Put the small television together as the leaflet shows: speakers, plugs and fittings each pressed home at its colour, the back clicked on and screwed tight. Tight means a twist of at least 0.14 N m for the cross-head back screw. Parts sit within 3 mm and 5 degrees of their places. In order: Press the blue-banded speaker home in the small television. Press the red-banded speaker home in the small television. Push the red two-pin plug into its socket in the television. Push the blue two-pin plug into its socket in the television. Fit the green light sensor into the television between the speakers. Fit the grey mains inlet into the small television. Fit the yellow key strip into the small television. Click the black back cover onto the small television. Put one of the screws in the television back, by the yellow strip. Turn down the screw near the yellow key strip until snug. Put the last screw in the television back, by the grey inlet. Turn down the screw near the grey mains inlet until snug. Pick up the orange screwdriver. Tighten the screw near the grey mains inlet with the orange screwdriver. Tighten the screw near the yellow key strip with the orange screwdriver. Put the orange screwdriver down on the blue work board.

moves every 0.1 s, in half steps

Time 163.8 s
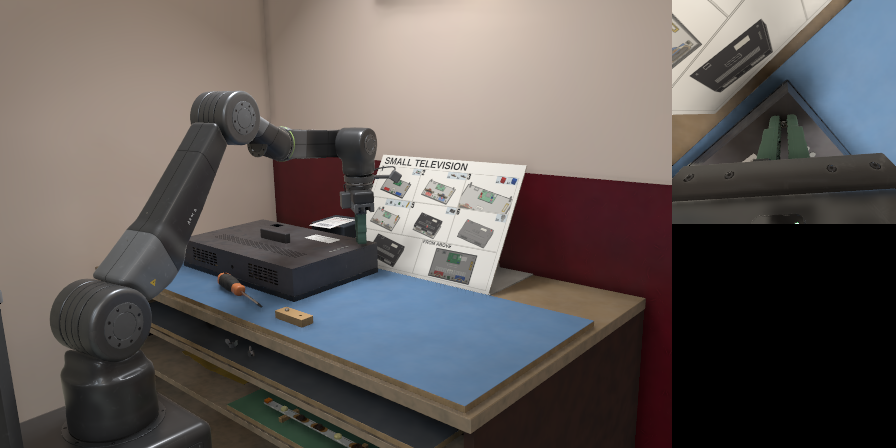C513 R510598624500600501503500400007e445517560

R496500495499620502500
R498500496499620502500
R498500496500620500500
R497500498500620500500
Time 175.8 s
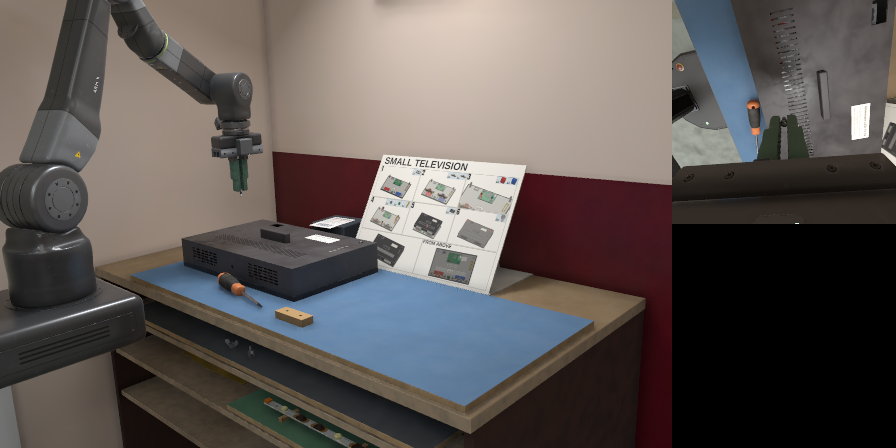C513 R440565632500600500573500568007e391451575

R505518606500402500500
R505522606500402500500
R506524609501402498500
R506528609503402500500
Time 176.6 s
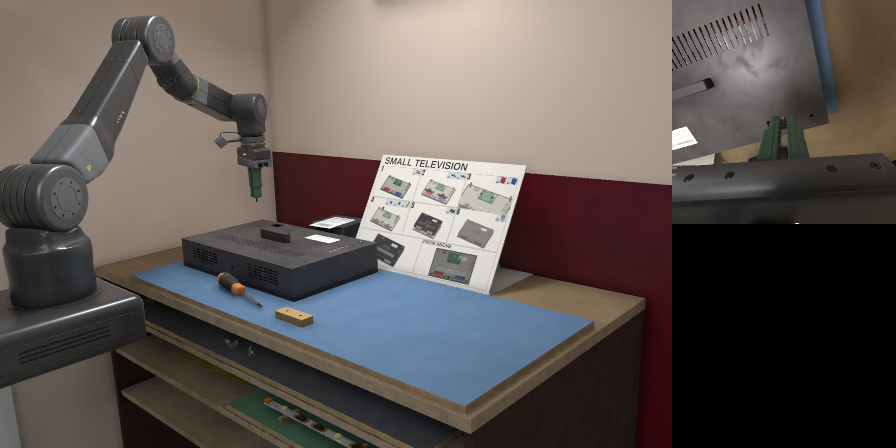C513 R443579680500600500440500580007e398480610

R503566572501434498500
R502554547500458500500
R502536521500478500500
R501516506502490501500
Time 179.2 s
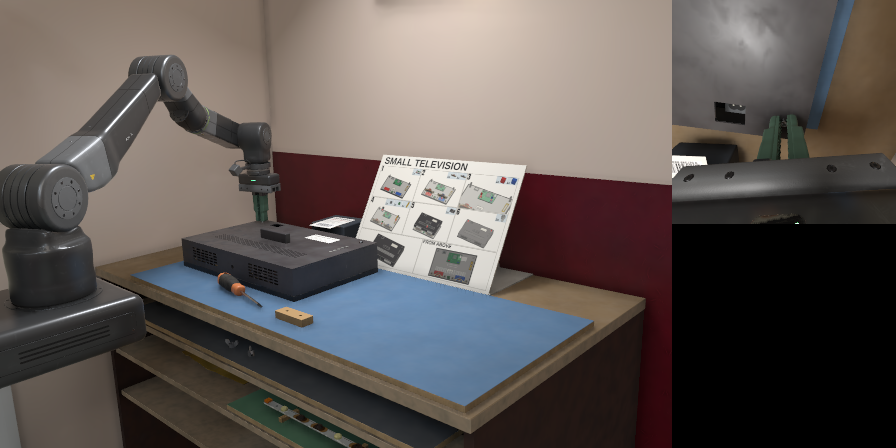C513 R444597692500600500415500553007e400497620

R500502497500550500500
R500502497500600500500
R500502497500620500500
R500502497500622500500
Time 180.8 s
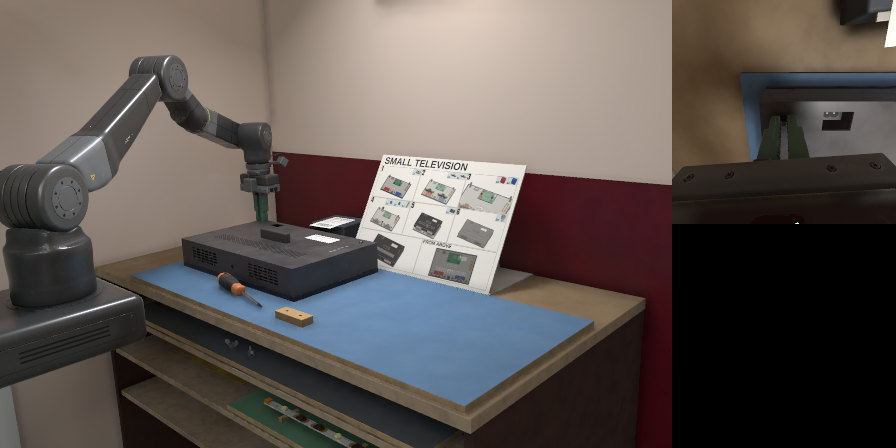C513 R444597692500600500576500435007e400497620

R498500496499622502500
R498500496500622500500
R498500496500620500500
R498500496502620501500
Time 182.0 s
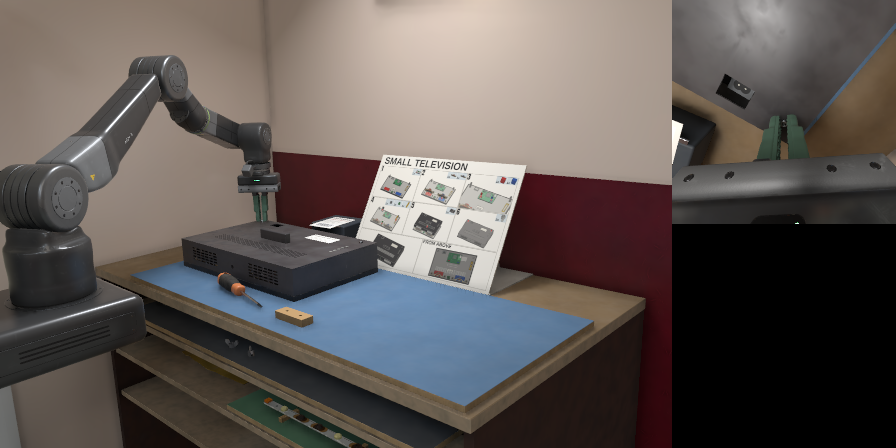C513 R444597692500600500401500514007e400498620

R500498497500504500508
hold
hold
R500498497500490500500
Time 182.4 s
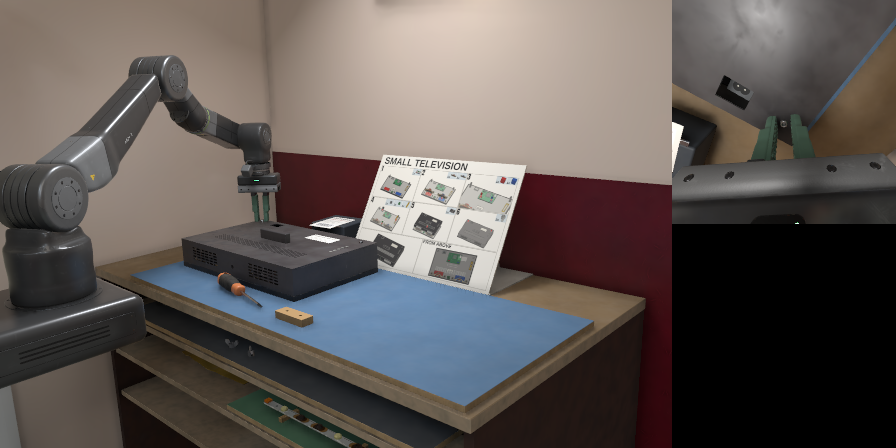C513 R444597692500600500401500514015e400498620

R500498497500450500500
R500498497500406500500
R500498497500384500500
R501498498500380500500
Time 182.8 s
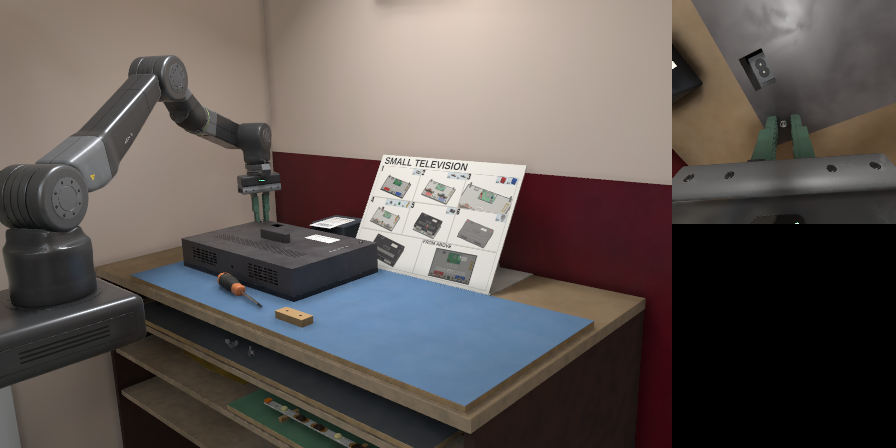C513 R444597692500600500415500447015e400498620

R501498498500380500500
R500498497502380501500
R500496497502380501500
R500496497500380500500
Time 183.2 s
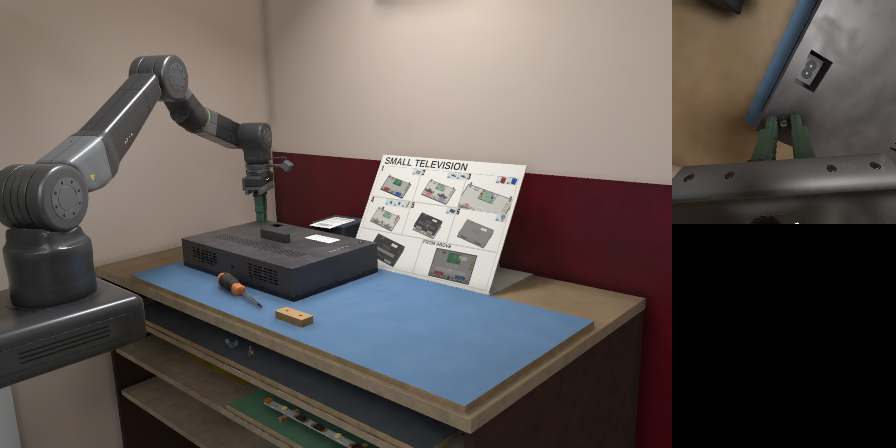C513 R444597692500600501478501403015e401497620

R500498497500380500500
R500500497500380500500
R500498497500380500500
R500498497500380500500
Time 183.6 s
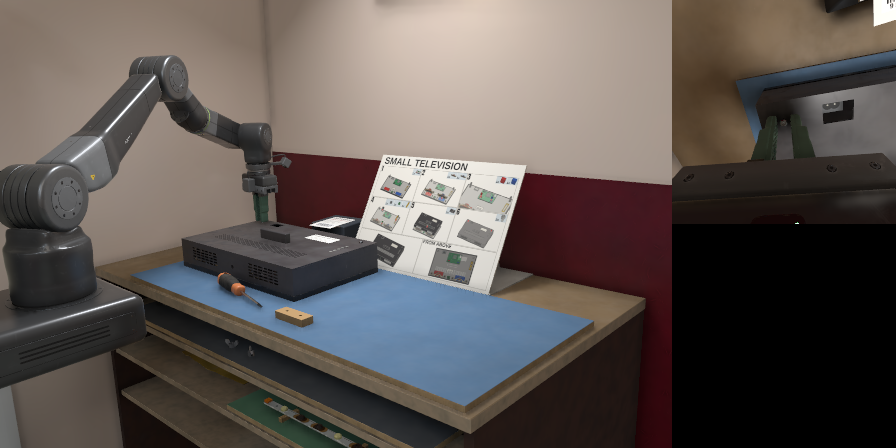C513 R444597692500600500563500422015e401498620

R500498497500380500500
R500498497500380500500
R500498497500380500500
R500498497500380500500
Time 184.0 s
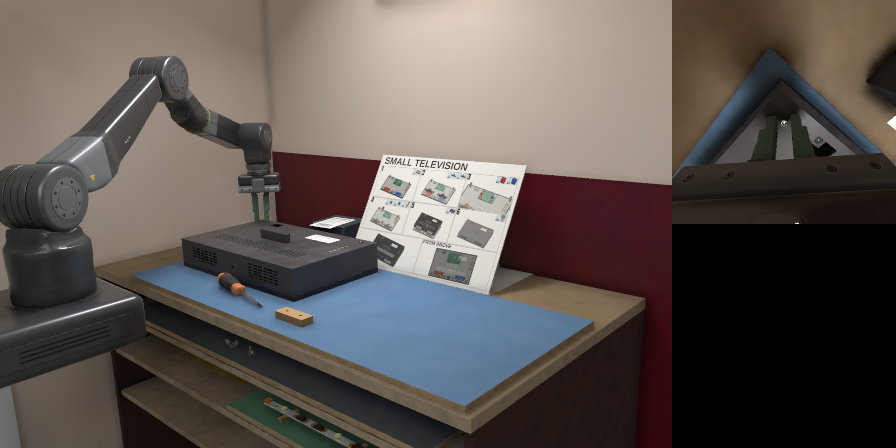C513 R444597692499600500599501512015e401498620

R500498497500380500500
R500498497500380500500
R500498497500380500500
R500498497500380500500
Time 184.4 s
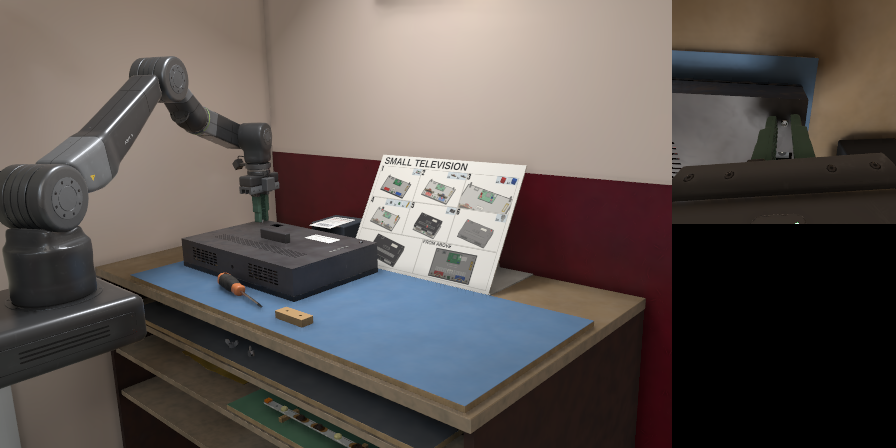C513 R444597692500600499552501585015e400498621

R500498497502380501500
R501498498502380501500
R502496497501380498500
R500498497501380498500
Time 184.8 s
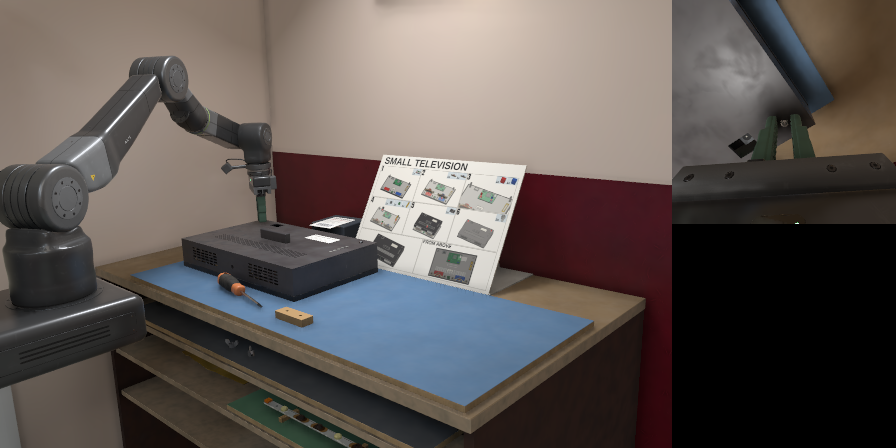C513 R444597692500600500476501597015e400498620

R500498497500380500500
R501498498500388500500
R500498497500430500500
R500496497500476500492
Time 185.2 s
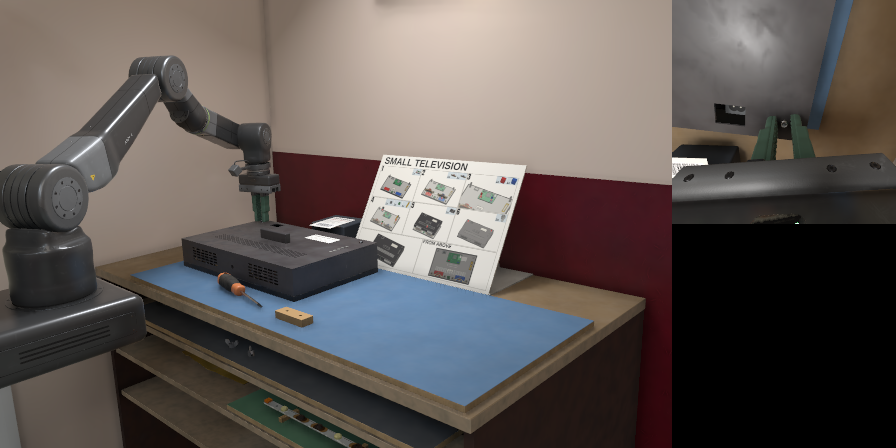C513 R444597692501600500416501554015e400498620

hold
hold
hold
hold
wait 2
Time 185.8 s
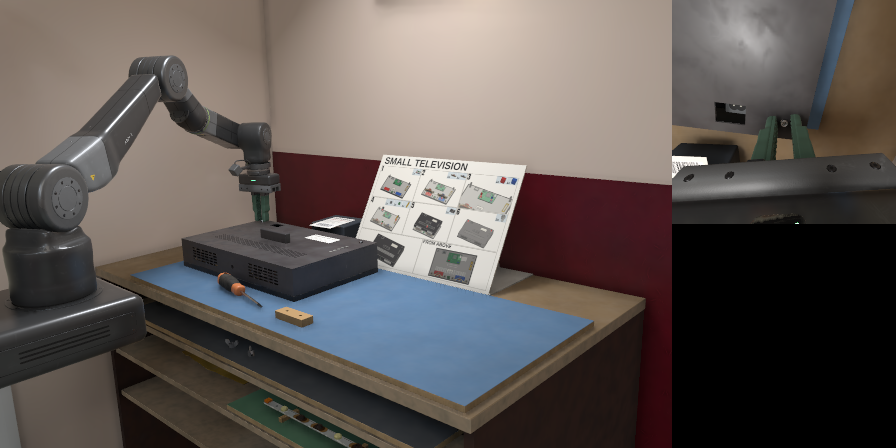C513 R444597692501600500416501554015e400498620

hold
hold
hold
R500498497500548500500
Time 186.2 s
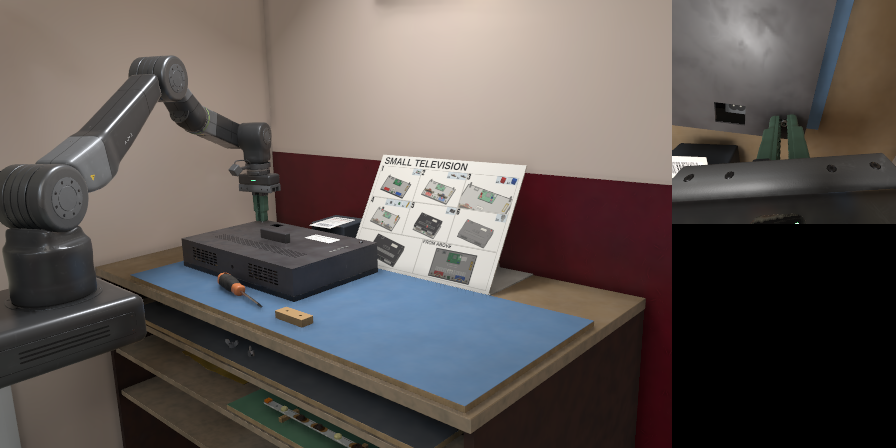C513 R444597692500600500418501558007e400498620

R500498497500600500500
R500498497500618500500
R500500497500620500500
R501500496500620500500
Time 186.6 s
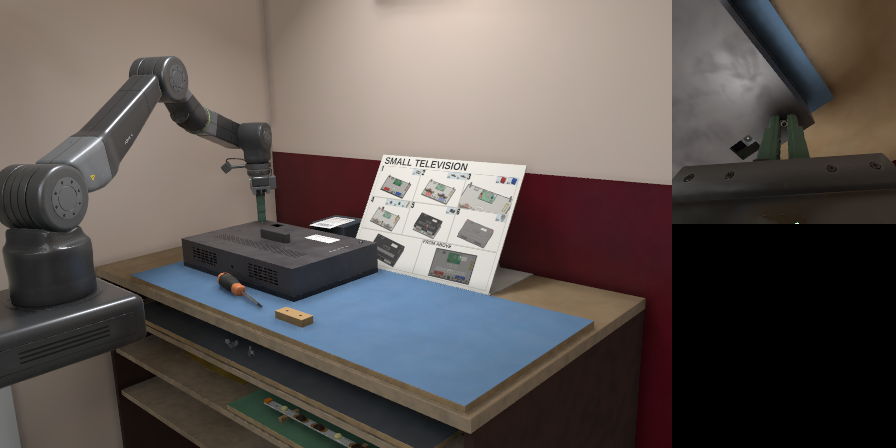C513 R444597692500600499492501600007e400498621

R501500496500620500500
R501500496500620500500
R501500496500620500500
R501500496500620500500
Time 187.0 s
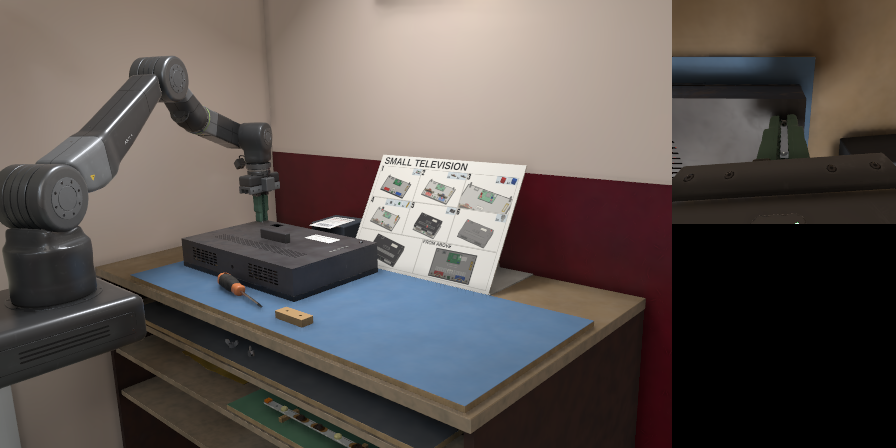C513 R444597692500600500573500568007e401498620

R501500496500620500500
R498500496500620500500
R498500496498620499500
R498500496499620502500
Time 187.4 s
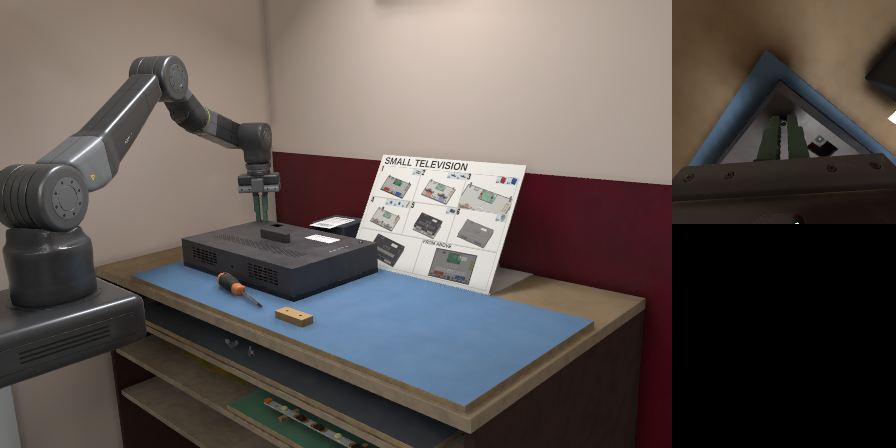C513 R444597692500600500599500485007e400498620

R501500496500620500500
R501500496500620500500
R500500497500620500500
R500500497499620502500
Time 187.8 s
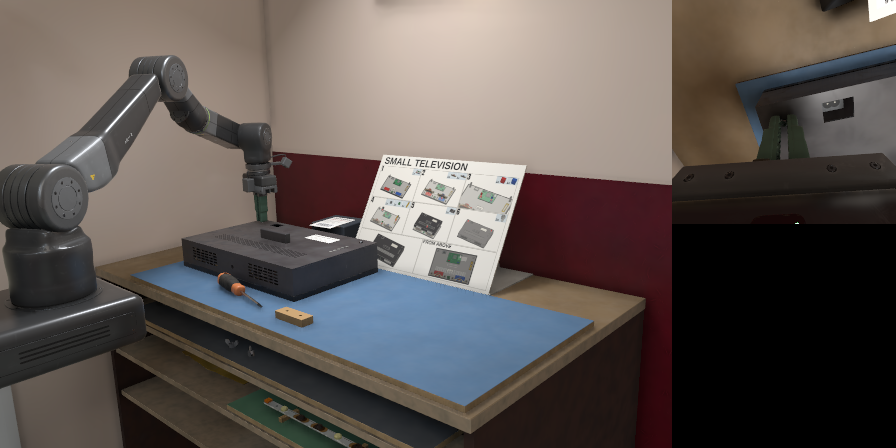C513 R444597692500600500549500413008e400498620

R500500497500620500500
R500500497500620500500
R500500497500620500500
R500500497500620500500
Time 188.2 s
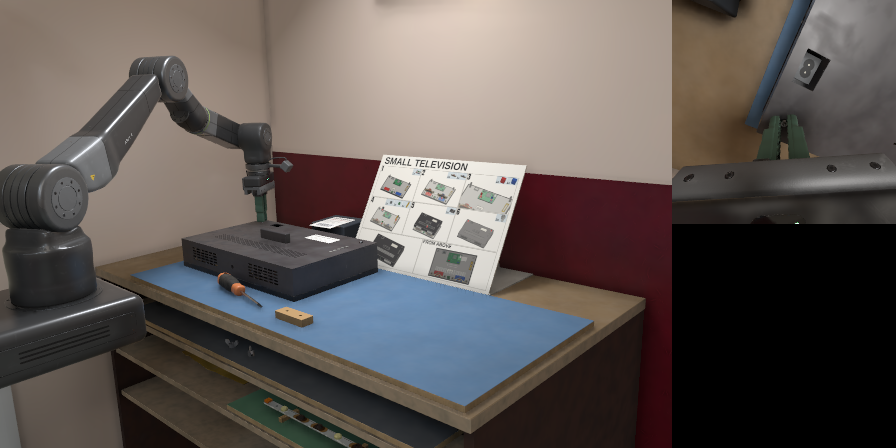C513 R444597692500600500462500407008e401498620

R500500497500620500500
R500500497500620500500
R500500497500620500500
R500500497501620498500
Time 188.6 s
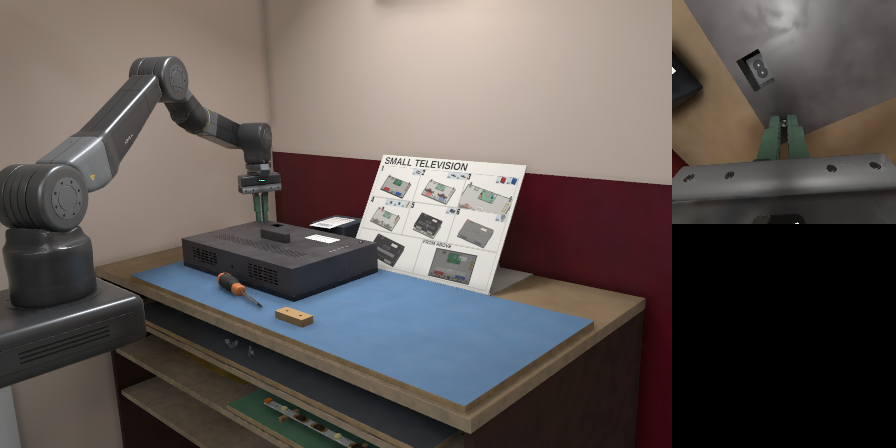C513 R444597692500600500408500461008e401498621

R500500497501612498500
R500500497500570500500
R500500497500526500507
hold
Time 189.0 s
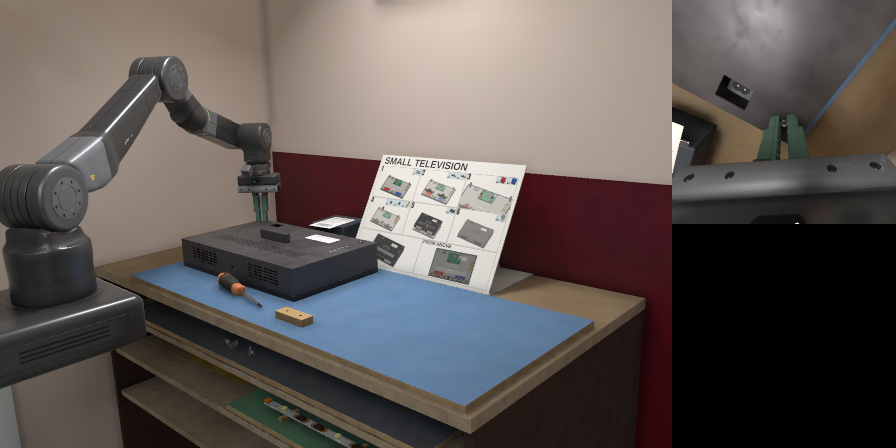C513 R444597692500600500401501515007e400498621

hold
hold
R500498497500490500500
R500496497502448501500
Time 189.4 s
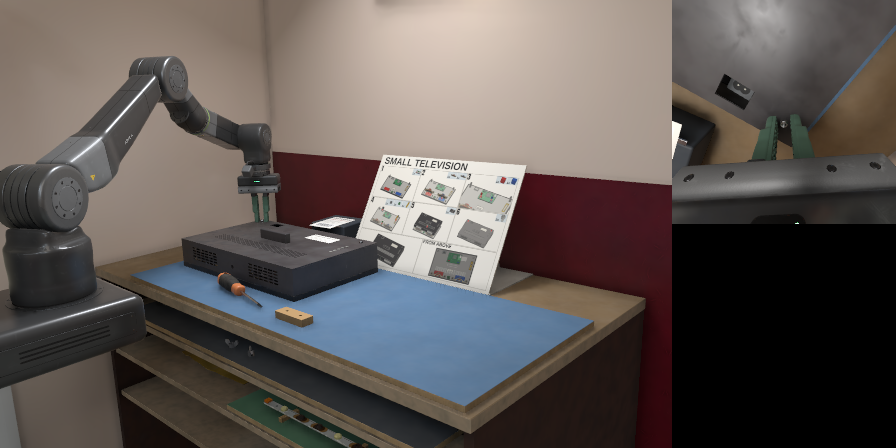C513 R444598692500600500401501512014e400498621

R500496497502404501500
R501498498500384500500
R501498498500380500500
R500498497500380500500
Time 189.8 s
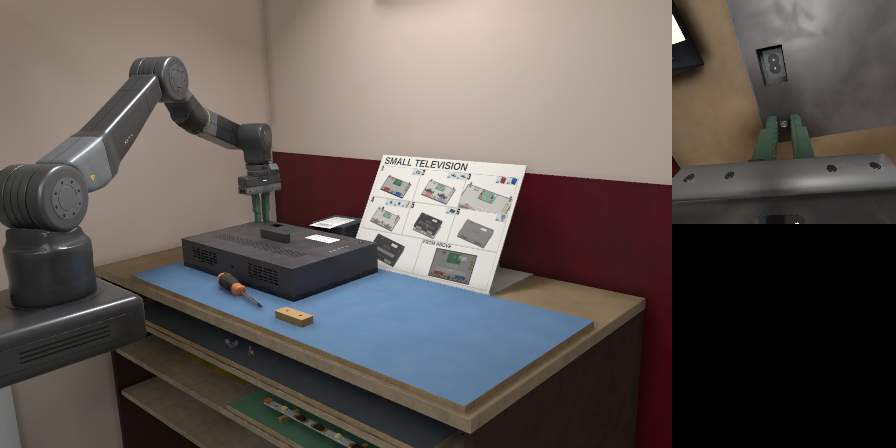C513 R444598692500600500429500429015e401498621

R500496497500380500500
R500498497500380500500
R500498497500380500500
R500498497500380500500
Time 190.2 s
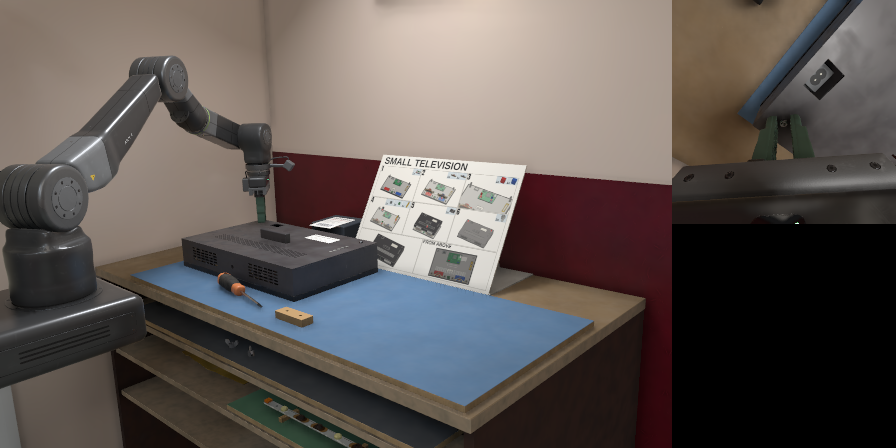C513 R444598692500600500512500401015e400498620

R500498497502380501500
R500498497500380500500
R500498497500380500500
R498498499500380500500
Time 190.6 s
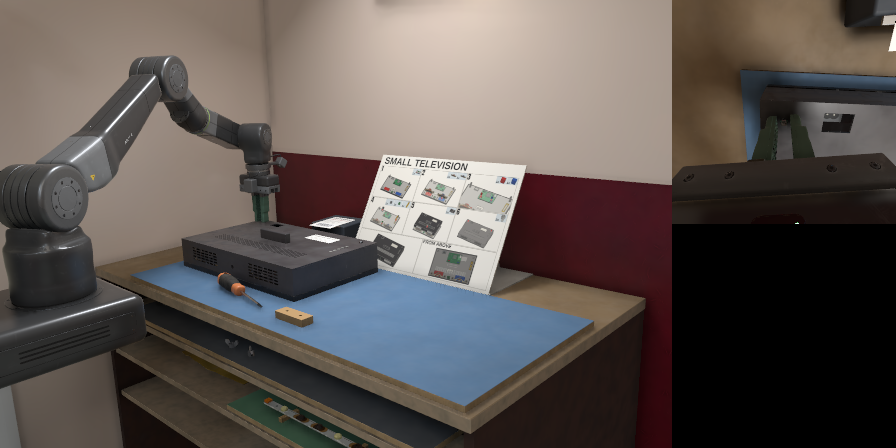C513 R444598692500600500585500447015e400498620

R500498497500380500500
R500498497500380500500
R500498497500380500500
R500498497500380500500
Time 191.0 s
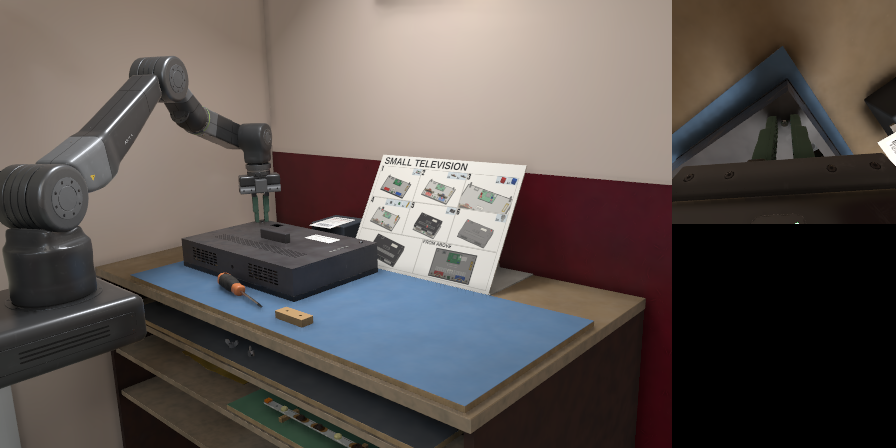C513 R444598692500600500594500534015e401498621

R501498496500380500500
R501498496500380500500
R501498498500380500500
R501498498500380500500
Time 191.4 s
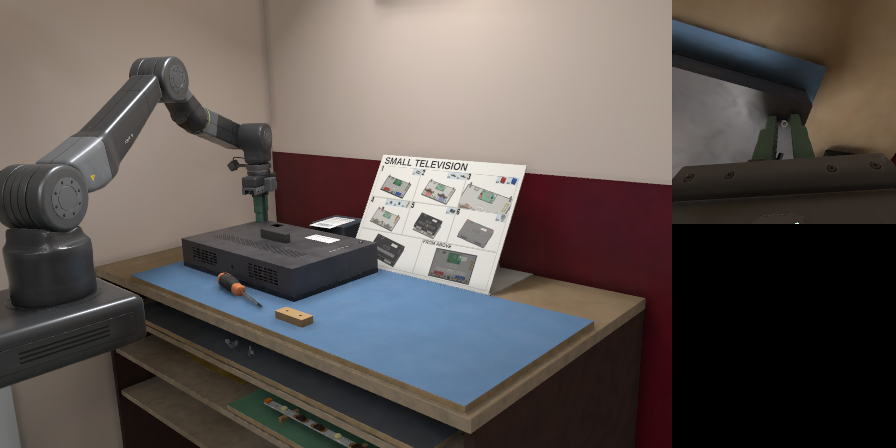C513 R444598692500600499531501595015e401498621

R500498497500380500500
R500498497500380500500
R500496497502380501500
R500498497502380501500
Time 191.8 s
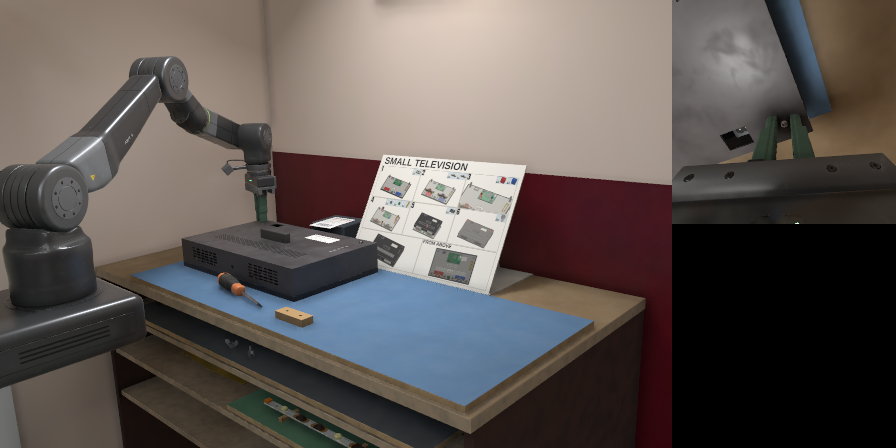C513 R444598692500600500445500584015e400498621

R500498497500390500500
R500498497500430500500
R500498497500474500493
hold
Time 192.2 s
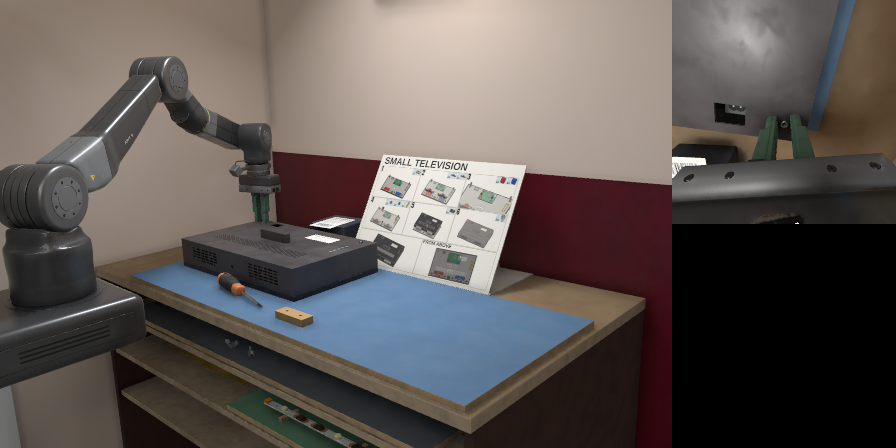C513 R444598692500600499415501553014e400498621

hold
hold
hold
hold
R501498498501550498497
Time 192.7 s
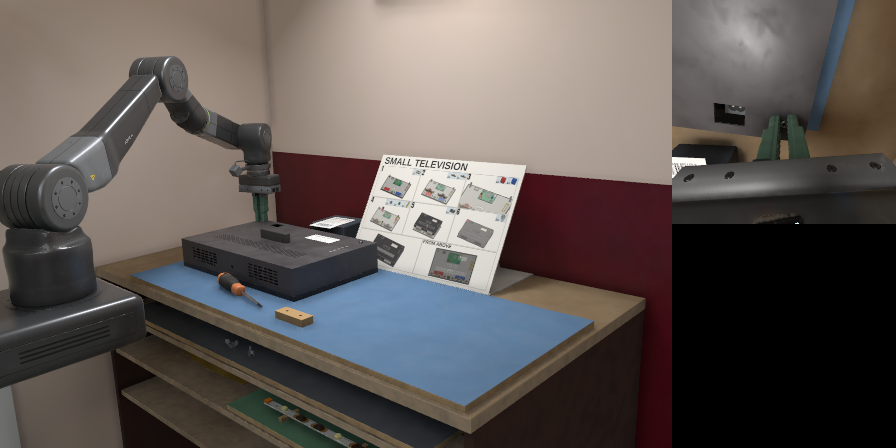C513 R444598692500600499415501553008e400498621

R501498498501600498500
R501498498500618500500
R501498498500620500500
R502498497501622498500
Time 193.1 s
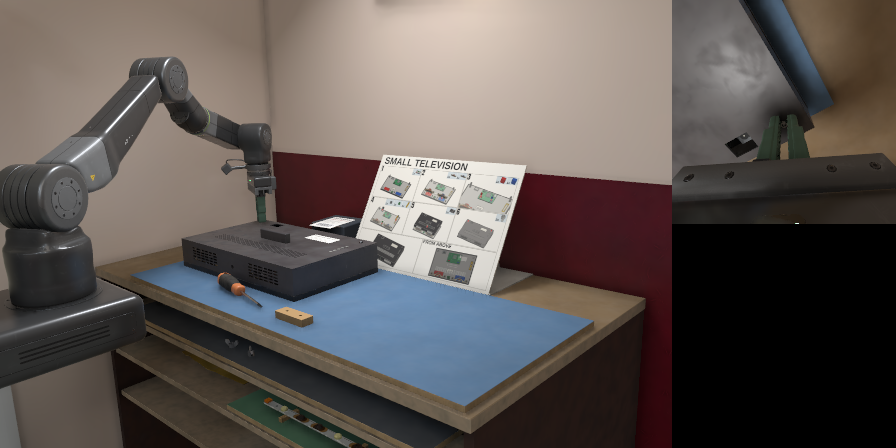C513 R444598692500600499481501598008e400498621

R501498496501620498500
R501498496500620500500
R501498496500620500500
R501498496500620500500
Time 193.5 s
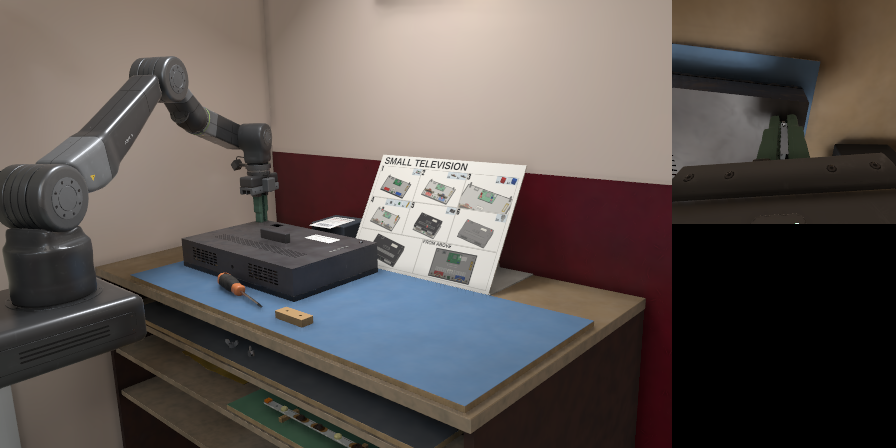C513 R444598692500600500565500576008e400498621

R501498496500620500500
R501498496500620500500
R499498494500620500500
R499498494500620500500
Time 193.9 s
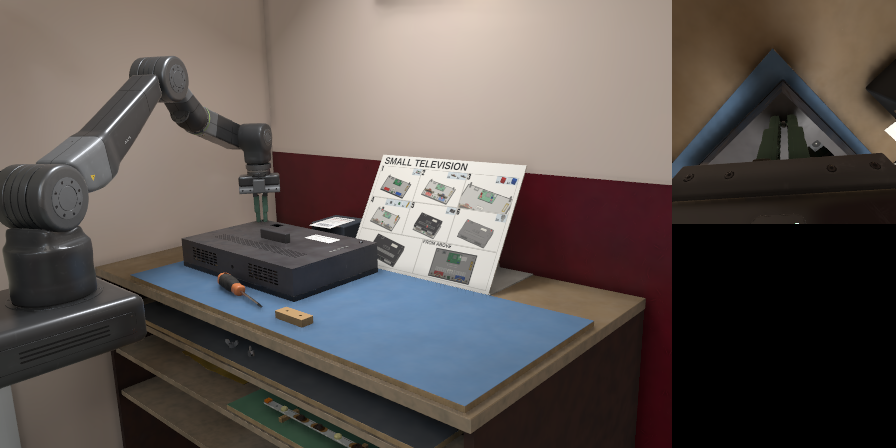C513 R444598692500600500600500496008e401498620

R499498494499620502500
R499498494499620502500
R499498494499620502500
R499498494500620500500
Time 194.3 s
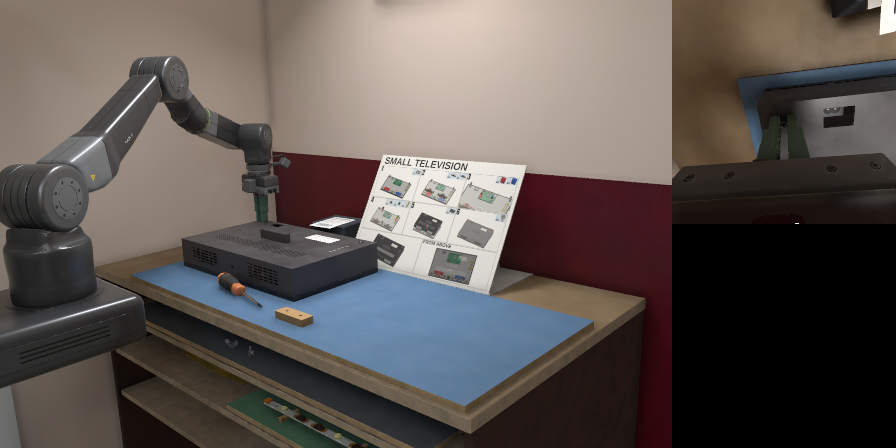C513 R444598692500600500559500419008e401498620

R498498496500620500500
R498498496499620502500
R498498496499620502500
R498498496500620500500
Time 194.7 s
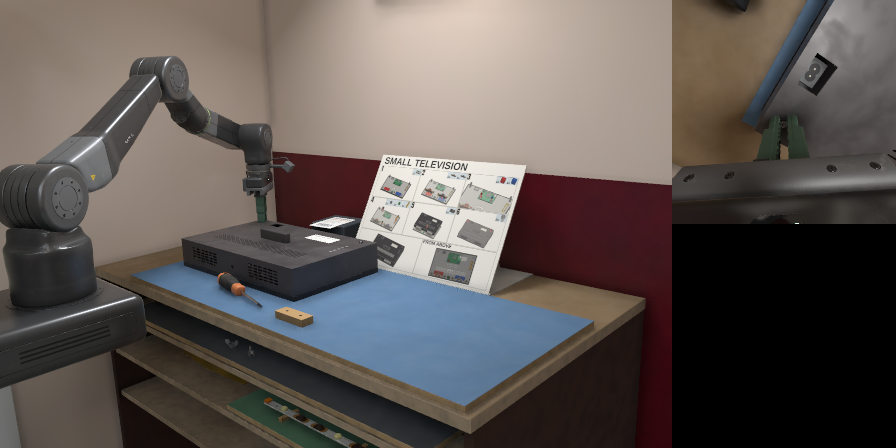C513 R444598692500600500473500404008e401498620

R498498496500620500500
R498498496500620500500
R500498497500620500500
R500498497500620500500
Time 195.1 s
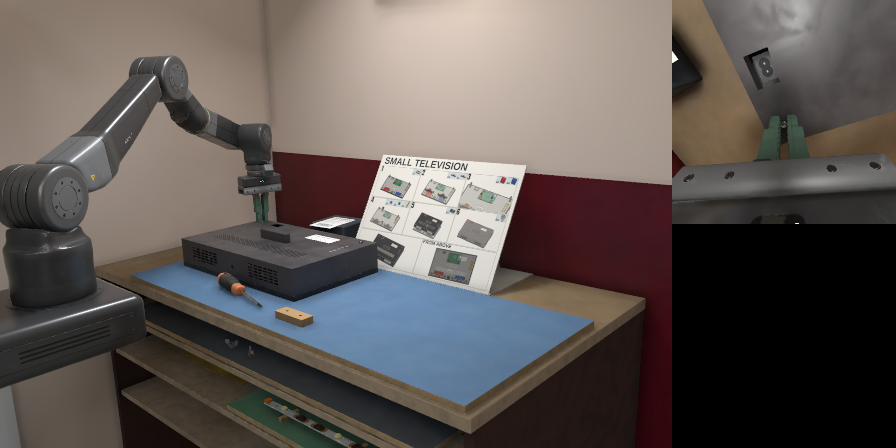C513 R444598692500600500408500462008e400498620

R500498497500612500500
R500498497500570500500
R500498497500526500507
hold
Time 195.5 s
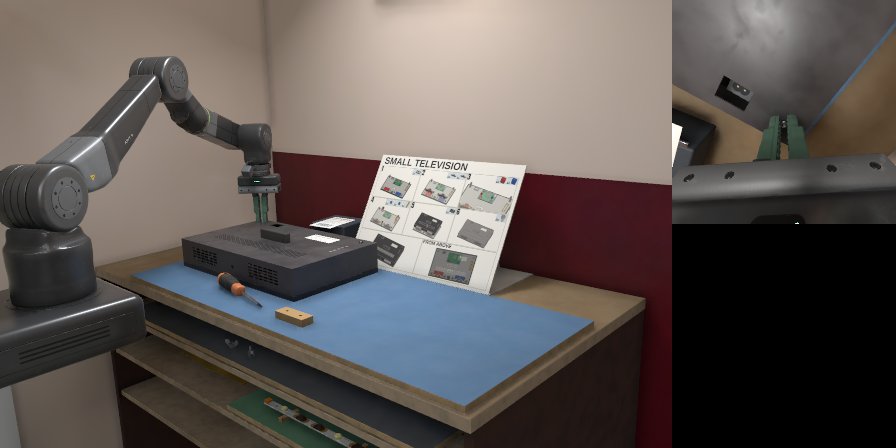C513 R444598692500600500401500515007e400498621

hold
hold
R500498497501490498500
R500498497500450500500
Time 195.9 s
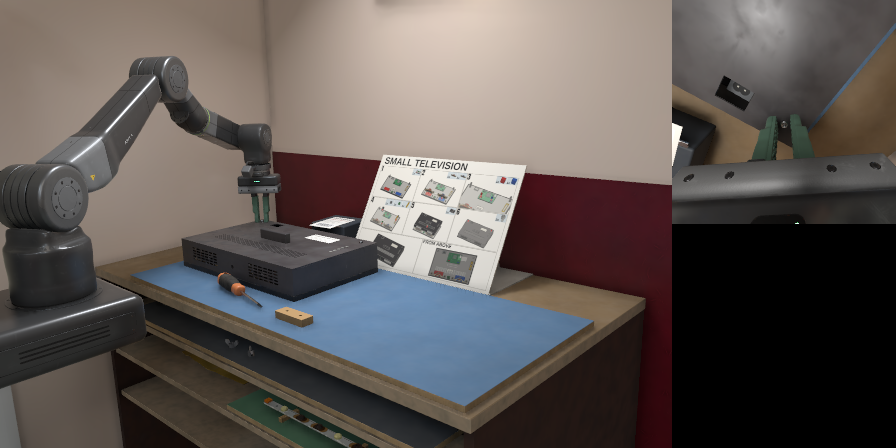C513 R444598691501600500401501512015e400498621

R500498500500406500500
R501498498502384501500
R500498497502380501500
R500496497500380500500
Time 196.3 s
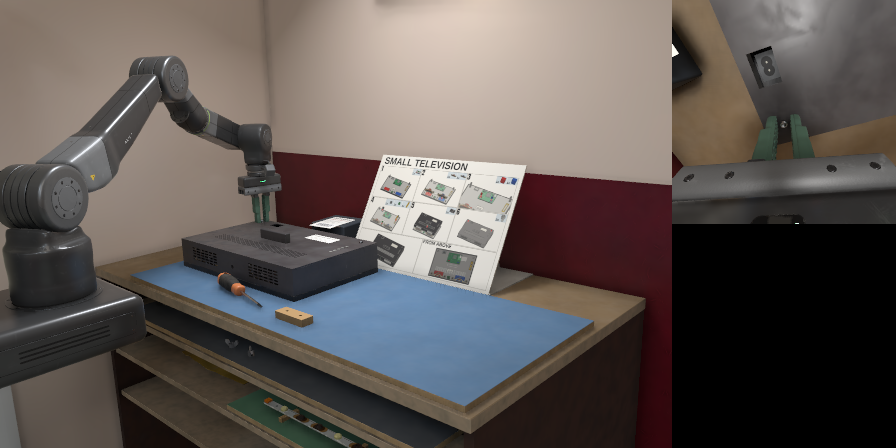C513 R444598692500600500421500438015e401498620

R500498497500380500500
R500498497500380500500
R500498497500380500500
R500498497500380500500
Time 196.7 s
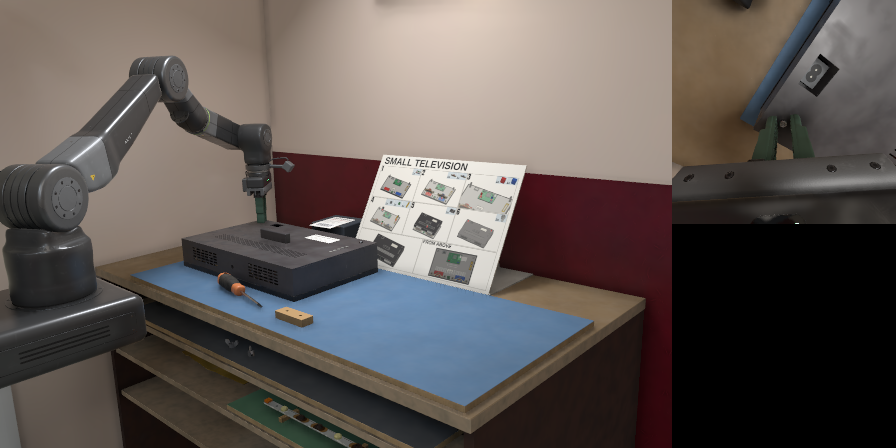C513 R444598692500600500489500401015e400498620

R500498497500380500500
R500498497500380500500
R500498497500380500500
R501498498500380500500
